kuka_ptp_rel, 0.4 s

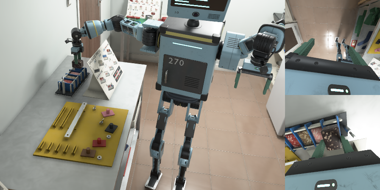R joints 100 127 -108 71 -87 75 27, -38 -797 152, -1 0 -100, -99 -12 1, 51. L joints -27 144 38 74 134 -93 19, 479 354 506, 0 0 -100, 0 -100 0, 110. Torso joints 517. Base. Camera 1676 225 1130, -81 -24 -54, -33 94 7

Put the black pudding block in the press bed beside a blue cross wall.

R: PTP_REL {A1 1.42, A2 -0.61, A3 -3.16, A4 -1.07, A5 0.24, A6 -2.06, A7 -0.87}
R: GRIP(46.9)
